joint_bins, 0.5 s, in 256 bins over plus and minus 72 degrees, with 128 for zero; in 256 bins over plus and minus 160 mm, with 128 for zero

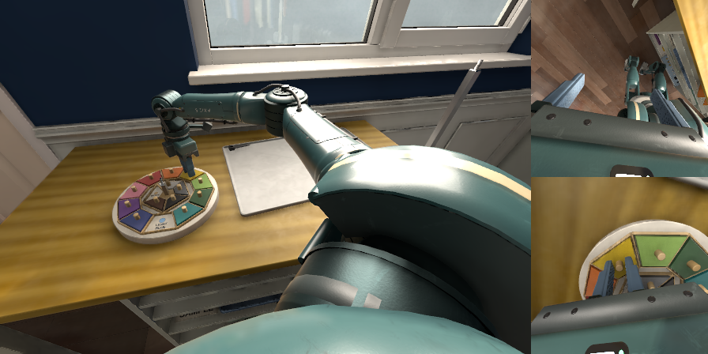R joints 89 40 -94 63 -89 86 122, 583 -318 46, 0 0 -100, -99 16 0, 20. L joints 12 140 24 100 -32 108 -154, 276 312 423, 0 0 -100, 0 -100 0, 110. Torso joints 373. Base. Head -52 40. Camera 81 -67 446, 47 -60 -64, -79 -61 0

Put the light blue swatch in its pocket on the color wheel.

131 128 127 129 129 130 128 58 128 127 128 129 128 127 128 255 130 128 128 128 128 128
